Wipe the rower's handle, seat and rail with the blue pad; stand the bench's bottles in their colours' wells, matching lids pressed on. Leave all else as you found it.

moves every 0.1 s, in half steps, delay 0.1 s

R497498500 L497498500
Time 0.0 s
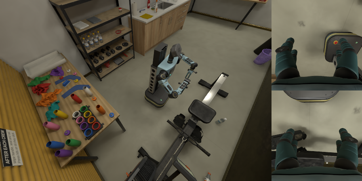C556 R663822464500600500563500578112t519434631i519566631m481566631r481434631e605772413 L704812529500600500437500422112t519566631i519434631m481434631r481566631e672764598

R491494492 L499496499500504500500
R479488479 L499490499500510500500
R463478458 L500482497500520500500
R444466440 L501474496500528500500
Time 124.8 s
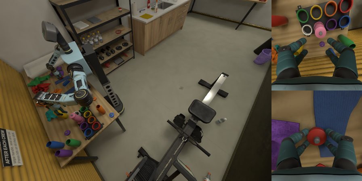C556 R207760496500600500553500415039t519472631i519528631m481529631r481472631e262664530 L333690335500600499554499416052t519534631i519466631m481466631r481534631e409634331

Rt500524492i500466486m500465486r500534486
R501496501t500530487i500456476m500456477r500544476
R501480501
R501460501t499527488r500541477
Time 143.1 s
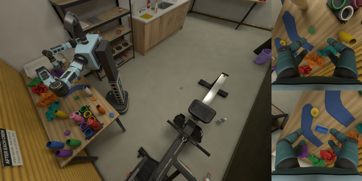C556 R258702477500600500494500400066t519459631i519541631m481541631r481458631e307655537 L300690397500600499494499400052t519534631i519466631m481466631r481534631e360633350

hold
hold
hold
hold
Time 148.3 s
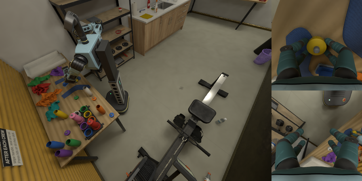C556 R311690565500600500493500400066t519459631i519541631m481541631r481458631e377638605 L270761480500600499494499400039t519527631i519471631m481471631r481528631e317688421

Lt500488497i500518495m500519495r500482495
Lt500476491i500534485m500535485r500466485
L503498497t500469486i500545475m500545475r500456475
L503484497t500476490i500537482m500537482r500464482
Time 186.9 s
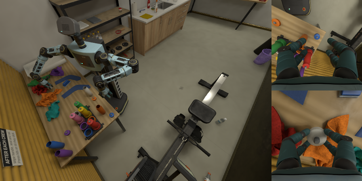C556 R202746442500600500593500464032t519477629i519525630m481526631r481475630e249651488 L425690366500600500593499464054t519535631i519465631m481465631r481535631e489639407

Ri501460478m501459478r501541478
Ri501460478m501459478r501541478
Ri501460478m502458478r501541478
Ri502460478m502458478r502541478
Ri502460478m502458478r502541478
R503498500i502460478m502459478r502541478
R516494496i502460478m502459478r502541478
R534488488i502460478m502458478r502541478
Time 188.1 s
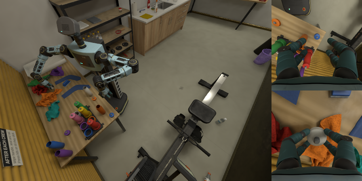C556 R210744439500600500593500464032t519477630i519525630m481526631r481475630e249648491 L425690366501600500593499464054t519535631i519465631m481465631r481535631e489639407

R630456451i502458476m502457476r502543476
R634456450i502458476m502457476r502543476
R637456449i502458476m502457476r502543476
R637456452i502458476m502457476r502543476
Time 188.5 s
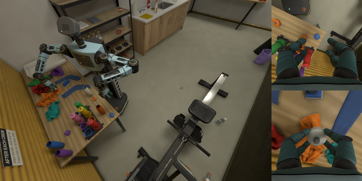C556 R229737431499600500593501464032t520477630i519525630m481526631r481475630e250645495 L425690366501600500593499464054t519535631i519465631m481465631r481535631e489639407

R638456454i502458476m502457476r502543476
R640456458i502458476m502457476r502543475
R641456462i502458476m502457476r502543475
R641456465i502458476m502457476r502543475
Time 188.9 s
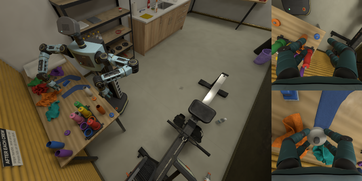C556 R250731423499600500593501464032t520477630i519525630m481526631r481475630e250645494 L425690366501600500593499464054t519535631i519465631m481465631r481535631e489639407

R641456471i502458476m502457476r502543475
R641456473i502458476m502457476r502543475
R641458479i502458476m502457476r502543475e495524436
R643458483i502458476m502457476r502543475
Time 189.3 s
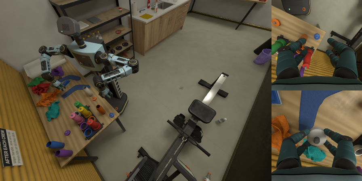C556 R270725418499600500593501464032t520477630i519525630m481526631r481475630e249648488 L425690366501600500593499464054t519535631i519465631m481465631r481535631e489639407

R644456488i502458476m502457476r502543475
R643456492i502458476m502457476r502543475
R643458495i502458476m502457476r502543475
R643458498i502458476m502457476r502543475
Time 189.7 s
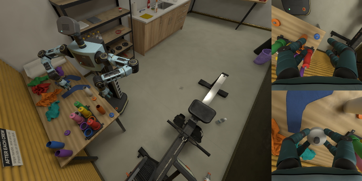C556 R295717415499600500593501464032t520477630i519525630m481526631r481475630e249653475 L425690366501600500593499464054t519535631i519465631m481465631r481535631e489639407

R643458498i502458476m502457476r502543476e537536371
R643458498i502458476m502457476r502543476
R636460499i502458476m502457476r502543476
R624464502i502458475m502457476r502543475
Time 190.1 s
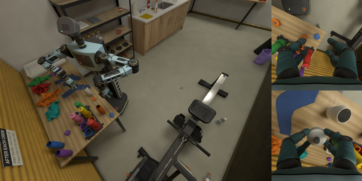C556 R318711414499600500593501464032t520477630i519525630m481526631r481475630e254659455 L425690365501600500593499464054t519535631i519465631m481465631r481535631e489639407

R602474502i502458475m502457476r502543475
R576482502i502458476m502457476r502543475
R548490502i502458476m502457476r502543476
Ri502458476m502457476r502543476
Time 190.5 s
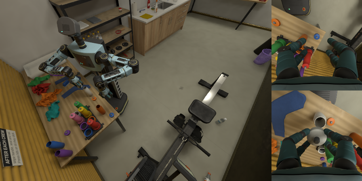C556 R335706414499600500593501464032t520477630i519525630m481526631r481475630e264663438 L425690365500600500593500464054t519535631i519465631m481465631r481535631e489639407

Rt498526490i502458476m502457476r502543476
Ri502458476m502457476r502543475
R500500503i502458476m502457476r502543475
Ri502458476m502457476r502543476
Ri502458476m503457476r502543476
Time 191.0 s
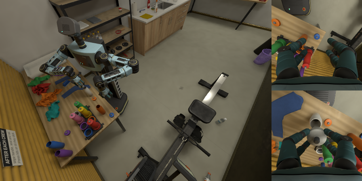C556 R339705414500600500593500464032t519476630i519525630m481526631r481475630e267663435 L425690365500600500593500464054t519535631i519465631m481465631r481535631e489639407

Ri502458476m503457476r502543476
Ri502458476m503457476r502543476
Ri503458476m503457476r503543476
Ri503458476m503457476r503543476
Ri503458476m503457476r503543475
Ri503458476m503457476r503543475
R497500503i503458476m503457476r503543475
Ri503458476m503457476r503543475
Ri503458476m503457476r503543475
Ri503458476m503457476r503543475
Ri503458476m503457476r503543475
Ri503458476m503457476r503543475
Ri503458476m503457476r503543475
R499504507i503458476m503457476r503543475
R499518513i503458476m503457476r503543475
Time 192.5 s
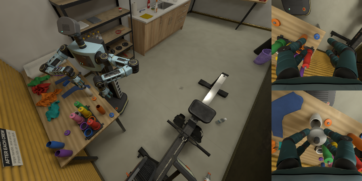C556 R339706414500600500593500464032t519476630i519525630m481526631r481475630e267663435 L425690365500600500593500464054t519535631i519465631m481465631r481535631e489639407

R500532520i503458476m503457476r503543475
R502544524i503458476m503457476r503543475
R502548524i503458476m503457476r503543475
R500546520i503458476m503457476r503543475
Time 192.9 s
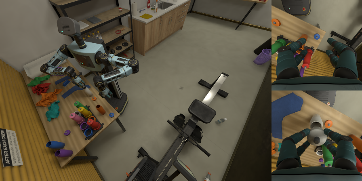C556 R339709415500600500593500464032t519476630i519525630m481526631r481475630e266665437 L425690365500600500593500464054t519535631i519465631m481465631r481535631e489639407

R500542514i503458476m503457476r503543475
R499538510i503458476m503457476r503543475
R499536507i503458476m503457476r503543475
R499532504i503458476m503457476r503543475
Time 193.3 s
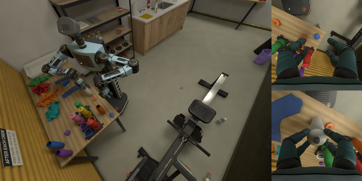C556 R339717418500600500593500464032t519476630i519525630m481526631r481475630e266668439 L425690365500600500593500464054t519535631i519465631m481465631r481535631e489639407

R499532501i503458476m503457476r503543475
R499530501i503458476m503457476r503543475
R499530501i503458476m503457476r503543475
R500528503i503458476m503457476r503543475
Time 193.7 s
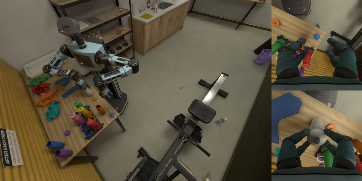C556 R339722418500600500593500464032t519476630i519525630m481526631r481475630e266670441 L425690365500600500593500464054t519535631i519465631m481465631r481535631e489639407

R500532503i503458475m503457476r503543475
Rt499528488i500459477r500542477
hold
hold
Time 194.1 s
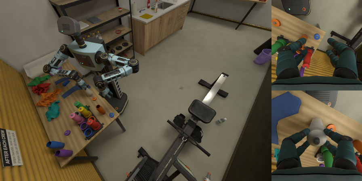C556 R339723418500600500593500464032t519476630i519524630m481526630r481474630e266670441 L425690366500600500593500464054t519535631i519465631m481465631r481535631e489639407

hold
R496506501
R493486499
R480458486500498500500
R466430472500496500500
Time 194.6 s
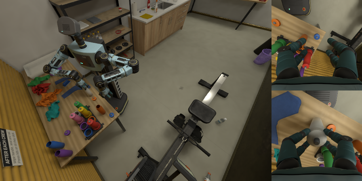C556 R339723418500600500593500464031t520477629i519524630m481526630r481474630e266671441 L425690366500600500593500464054t519535631i519465631m481465631r481535631e489639407

R447414457500492500500
R432412444500490500500
R417420430500488500500e465438519
R410426420500486500500e466440520
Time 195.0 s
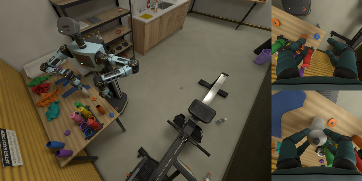C556 R332712412500600500595501467031t520477629i519524630m481526630r481474631e262664442 L425690365500600500593500464054t519535631i519465631m481465631r481535631e489639407

R412432413499486499500
R419434406499484499500
R434434399499484501500
R450432391499484501500
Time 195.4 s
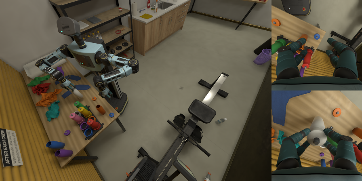C556 R320702400500600501597500474031t520477629i519524630m481526630r481474631e258655444 L425690365500600500593500464054t519535631i519465631m481465631r481535631e489639407

R471432384499484501500
R491432381499484501500
R512436380499484501500
R529442380497484500500
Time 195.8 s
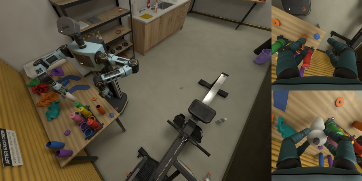C556 R312690380500600501599500484031t520477629i519524630m481526630r481474631e262650436 L425690365500600500593499464054t519535631i519465631m481465631r481535631e489639407

R542460378497484500500
R546484379496484501500
R543528394497486503500
R535566413497490503500
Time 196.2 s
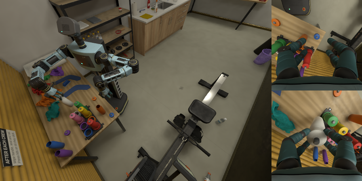C556 R316683363501600501600499491031t520477629i519524630m481526630r481474631e275645422 L425690365500600500593499464054t519535631i519465631m481465631r481535631e489639407

R524594442496492501500e556528471
R514602469e534536486
R507590487e517530494
R503570497e510528499
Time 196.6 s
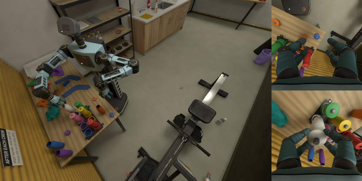C556 R321695348500600501600500498031t520477629i519524630m481526630r481474631e286648416 L425690365500600500593500464054t519535631i519465631m481465631r481535631e489639407

R501544501
hold
hold
hold
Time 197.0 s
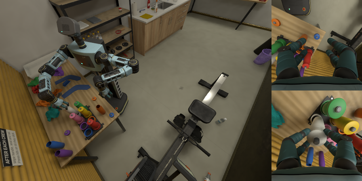C556 R322704347500600500600500498031t520477629i519524630m481526630r481474631e286651416 L425690365500600500593500464054t519535631i519465631m481465631r481535631e489639407

hold
hold
R492512503
R486524500
R483540500
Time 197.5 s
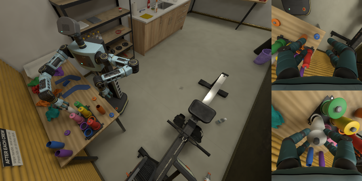C556 R322704347500600499600500498031t520477629i519524630m481526630r481474631e286652416 L425690365500600500593500464054t519535631i519465631m481465631r481535631e489639407

R486550500
R492554503500500500500
R496554504
R499544504
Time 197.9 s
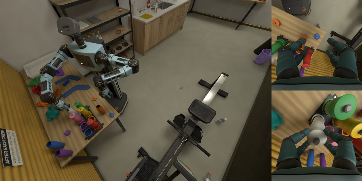C556 R319712347500600500600500498031t520477629i519524630m481526630r481474631e286655417 L425690365500600500593500464054t519535631i519465631m481465631r481535631e489639407

R500534503
R500522503
hold
hold
